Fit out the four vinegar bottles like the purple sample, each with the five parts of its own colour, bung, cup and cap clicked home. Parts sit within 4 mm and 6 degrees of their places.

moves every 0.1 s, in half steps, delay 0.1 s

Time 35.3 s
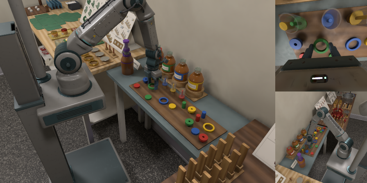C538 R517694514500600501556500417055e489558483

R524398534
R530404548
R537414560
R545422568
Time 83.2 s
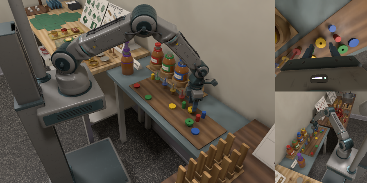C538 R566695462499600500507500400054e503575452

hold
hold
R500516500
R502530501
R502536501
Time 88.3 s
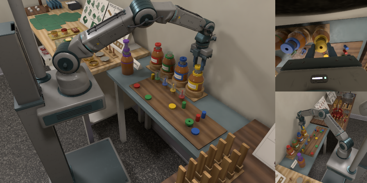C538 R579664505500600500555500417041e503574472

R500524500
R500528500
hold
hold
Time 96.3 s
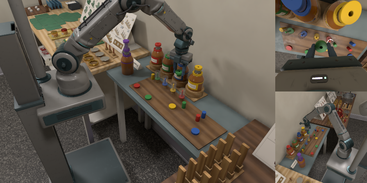C538 R551665508500600500575500434040e490555468

R489468601501516498500
R488468603502516501500
R488468603502516501500
R489468601500516500500
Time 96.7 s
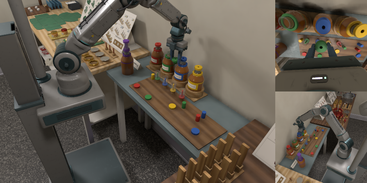C538 R548658531500600500566500425040e488556481

R488468603500516500500
R489474601500516500500
R489492590502514501500
R491508573502512501500
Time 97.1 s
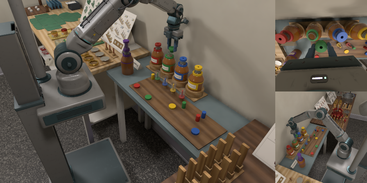C538 R546654549500600500558500419040e487560494

R497526543
R500532518
R500522504
hold
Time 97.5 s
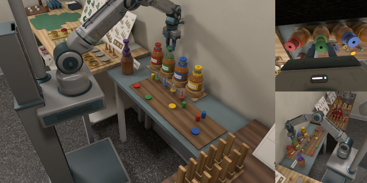C538 R546659555500600500556500417040e489564498

hold
hold
hold
R500504500
R500510500
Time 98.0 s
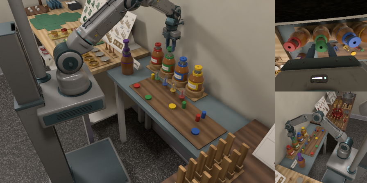C538 R546659555500600500556500417040e489564498

R500512500
R500508500
R500504500
hold
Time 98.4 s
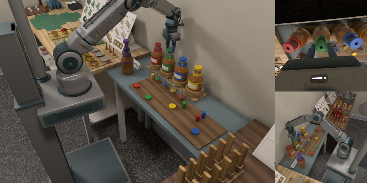C538 R546662555500600500556500417040e489565499

hold
hold
R498510499
R498520499
R500524500
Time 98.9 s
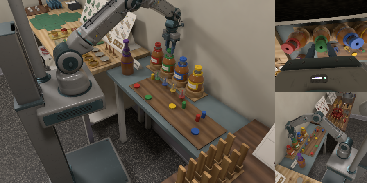C538 R546664555500600500556500417040e490566499

R502522501
R502526501
R500530500
R502530501
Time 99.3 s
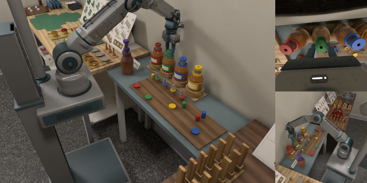C538 R546664555501600501556500417040e490566499

R502528501
R502520501499500502500e508508497
R502510501e504504495
R500504500e502502496
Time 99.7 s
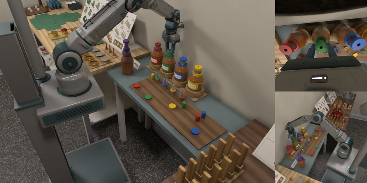C538 R546664555500600500556500417040e490566499

R500498500
hold
hold
R500496500500500500514
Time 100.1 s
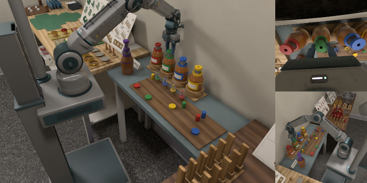C538 R546664555500600500556500417040e490566498

hold
R500498500
hold
R500490500
R499468497
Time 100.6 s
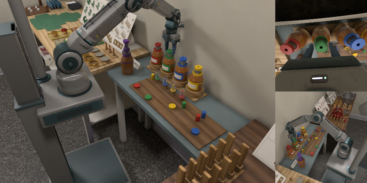C538 R546663555500600500556500417054e490566498

R496454485
R490454466
R484474446
R480502426
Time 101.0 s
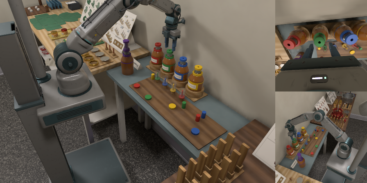C538 R544655550500600500556500417054e486558493

R476528417
R477542415
R479552421
R479560423
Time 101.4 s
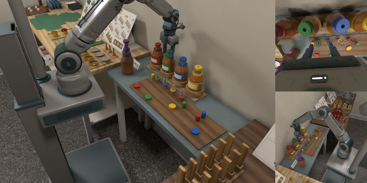C538 R539663531500600500556500417054e484552484

R483568434
R487574449
R491568469
R496550485
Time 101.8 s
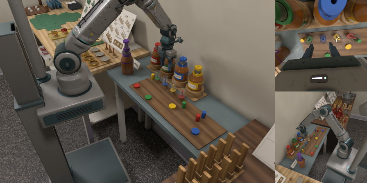C538 R536678519500600500556500417054e488555481

R498530495
R500512500
hold
hold
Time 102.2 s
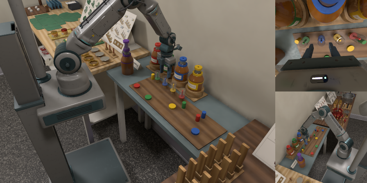C538 R536682519500600500556500417054e489557482

hold
hold
R503514499
R505530498
R504538500e520524505
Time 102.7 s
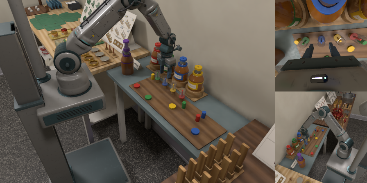C538 R536685519500600500556500417054e491559482

R502536501e518522504
R500530500e513518506
R498526499e510516507
R500514500e505508504
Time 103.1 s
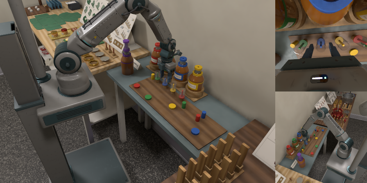C538 R536692519500600500556500417054e494563483

R500504500e502504501
hold
R500500500500500500460
R500500500500500500460
R500500500500500500460
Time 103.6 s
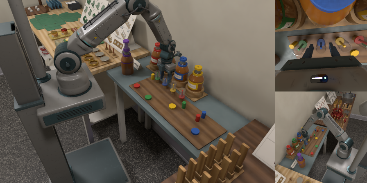C538 R536692519500600500556500417033e494564483

R500500500500500500490
R500500500500500500490
R500500500500500500490
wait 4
R498476499
R500452500
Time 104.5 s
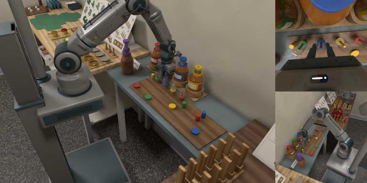C538 R536689519500600500556500417033e494563483

R500426500
R502410501
R508402502
R513402506
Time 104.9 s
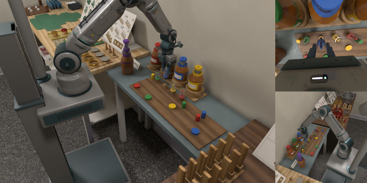C538 R537672519500600500556500417033e486553479

R522404510
R531406513
R544414519
R557424525
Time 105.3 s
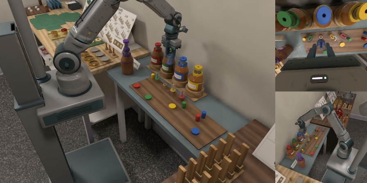C538 R544652522500600500556500417033e482548478

R567438531
R574452531
R566478528
R551500523e536544517
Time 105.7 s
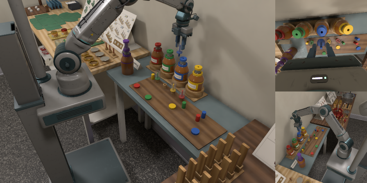C538 R559642529499600500556501417033e488556482

R529518514e524532510
R511526505e513518504
R504520502
hold
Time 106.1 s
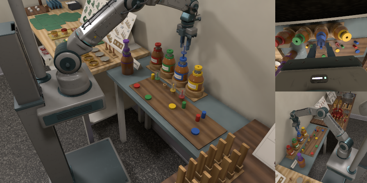C538 R562646530500600500556500417033e492561484

hold
hold
hold
R498506499
R498510499
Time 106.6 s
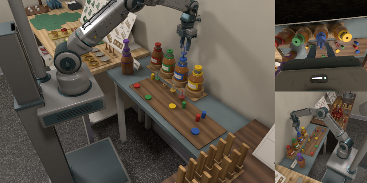C538 R562647530500600500556500417033e492561484

R500510500
R500508500
R500506500
hold
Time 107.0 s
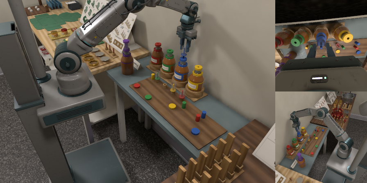C538 R562648530500600500556500417033e493562484

hold
hold
R500508500
R500518500
R500524500
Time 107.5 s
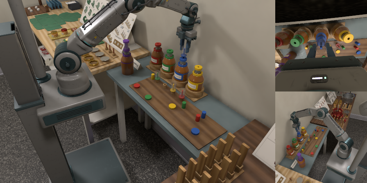C538 R562651530500600500556500417033e493562484

R500522500
R500520500
R500518500
R500520500
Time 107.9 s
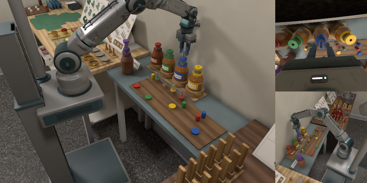C538 R562653530500600500556500417033e494563484

R500524500
R500526500
R500522500
R500516500
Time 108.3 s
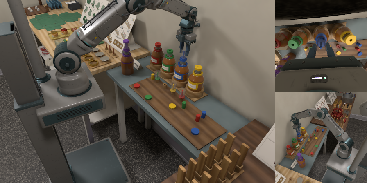C538 R562653530500600500556500417033e494564484

R500508500
R500502500
R500496500
hold
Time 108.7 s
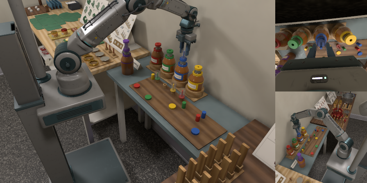C538 R562653530500600500556500417033e494563484

hold
R500500500
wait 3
R500500500500500500513
hold
hold
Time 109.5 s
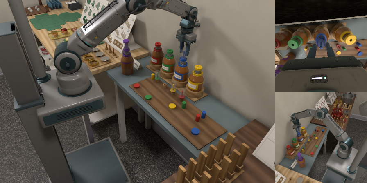C538 R563653530500600500556500417046e494563484

hold
R498490499
R499464497
R498438490
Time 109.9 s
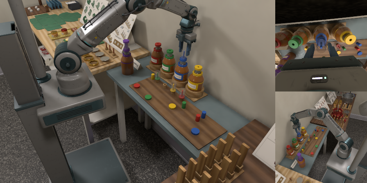C538 R562648530500600500556500417046e493562484

R496426476
R492440456500500500506
R489478435
R490518420
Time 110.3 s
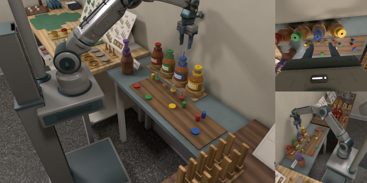C538 R561640519500600500556500417052e488555478

R491548413
R490566415
R488574419
R490580424498500499500
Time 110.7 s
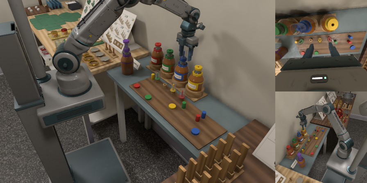C538 R559652503500600501556500417052e488553469

R492586429
R492590438
R493594450
R496588467e531538482
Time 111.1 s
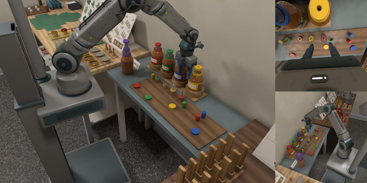C538 R557674489500600500556500417052e492558464

R496568485
R498542495
R500518500
hold
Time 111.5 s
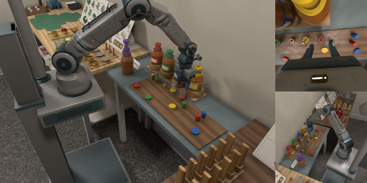C538 R556682488500600500556500417052e496563463

hold
hold
hold
R501514498
R503530499
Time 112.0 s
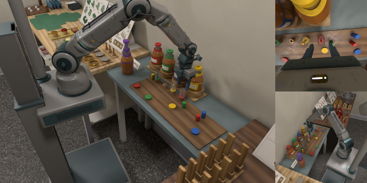C538 R557683488501600500556500417052e497563463

R502538501
R502536501
R500530500
R500524500
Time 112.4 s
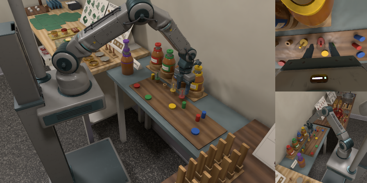C538 R557690488500600500556500417052e500568464

R500514500
hold
hold
R500500500500500500460
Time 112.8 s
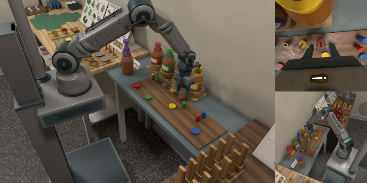C538 R557692488500600500556500417052e501569464

R500500500500500500460
R500500500500500500460
hold
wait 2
R500474500
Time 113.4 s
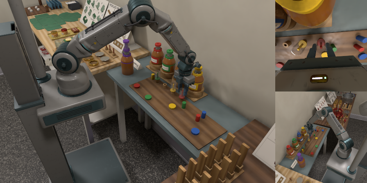C538 R557692488500600500556500417033e501569464

R499446502
R495420511
R490406524
R487406545
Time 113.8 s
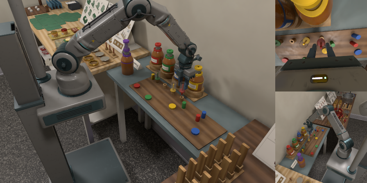C538 R556677490501600500556499417033e494560464

R480416564
R477430580
R473440587
R471448591
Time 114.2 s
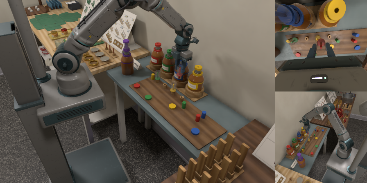C538 R551659509501600500556499417033e487552471

R472454593
R471460597
R470464599
R469466601e492502540
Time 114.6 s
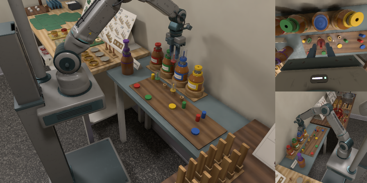C538 R545652527501600499556499417033e482550481

R470466599
R471466597
R470466599502500501500
R469466601
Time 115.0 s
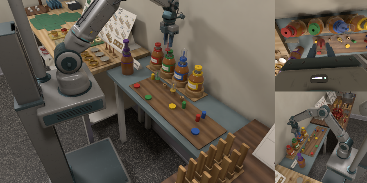C538 R539644548500600500556500417033e481551491

R470466599
R469472601
R470482599
R473504587
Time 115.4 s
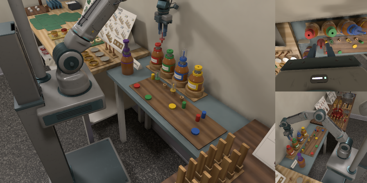C538 R531638573500600500556500417033e479556503

R480526568
R490538539
R497538516
R499522502
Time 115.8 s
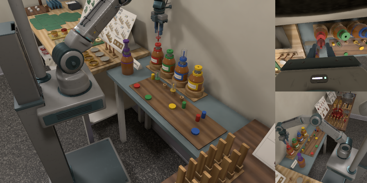C538 R529646580500600500556500417033e480563511

hold
R501500498
hold
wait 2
R500504500
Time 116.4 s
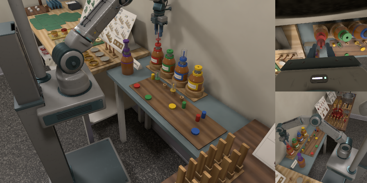C538 R529646580500600500556500417033e480563511

R500510500
R500512500
R500510500
hold
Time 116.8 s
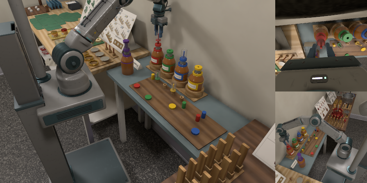C538 R529648580500600500556500417033e480564511

hold
hold
R501508498
R501518498
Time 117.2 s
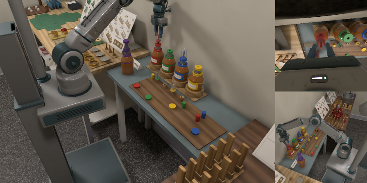C538 R529649580500600500556500417033e480564511

R500524500
R500524500
R500520500
R500518500
